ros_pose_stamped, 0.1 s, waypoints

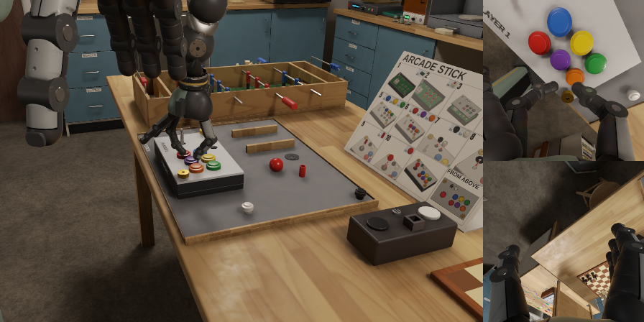R 494 -265 417, 0 0 -100, 0 100 0, 126, tips 0 -75 145, 23 74 147, 0 74 147, -23 74 147. L 346 291 100, -9 1 -100, 98 -16 -9, 18, tips 0 21 143, 23 -99 132, 0 -15 144, -23 -100 132. Base. Camera 655 -545 507, -20 88 -44, 97 23 2
right_pose: {position: {x: 0.4936, y: -0.2648, z: 0.4171}, orientation: {x: 0.000, y: -1.000, z: 0.001, w: 0.001}}
right_gripper: {position: 0.1261}
right_thumb: {thumb_x: 0.0000, thumb_y: -0.0753, thumb_z: 0.1451}
right_index: {index_x: 0.0230, index_y: 0.0736, index_z: 0.1467}
right_middle: {middle_x: 0.0000, middle_y: 0.0736, middle_z: 0.1467}
right_ring: {ring_x: -0.0230, ring_y: 0.0736, ring_z: 0.1467}
left_pose: {position: {x: 0.3458, y: 0.2914, z: 0.0998}, orientation: {x: -0.762, y: -0.646, z: 0.028, w: 0.033}}
left_gripper: {position: 0.0181}
left_thumb: {thumb_x: 0.0000, thumb_y: 0.0211, thumb_z: 0.1432}
left_index: {index_x: 0.0230, index_y: -0.0990, index_z: 0.1321}
left_middle: {middle_x: 0.0000, middle_y: -0.0148, middle_z: 0.1436}
left_ring: {ring_x: -0.0230, ring_y: -0.0996, ring_z: 0.1319}
base: {forward: 0.0000, left: 0.0000, turn_left: 0.000}

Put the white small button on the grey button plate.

right_pose: {position: {x: 0.4925, y: -0.2656, z: 0.4175}, orientation: {x: 0.000, y: -1.000, z: 0.000, w: 0.000}}
left_pose: {position: {x: 0.3699, y: 0.2767, z: 0.1098}, orientation: {x: -0.764, y: -0.645, z: 0.025, w: 0.030}}
left_gripper: {position: 0.0296}
left_thumb: {thumb_x: 0.0000, thumb_y: 0.0260, thumb_z: 0.1447}
left_index: {index_x: 0.0230, index_y: -0.1023, index_z: 0.1291}
left_middle: {middle_x: 0.0000, middle_y: -0.0240, middle_z: 0.1465}
left_ring: {ring_x: -0.0230, ring_y: -0.1028, ring_z: 0.1287}
base: {forward: 0.0001, left: -0.0001, turn_left: 0.000}
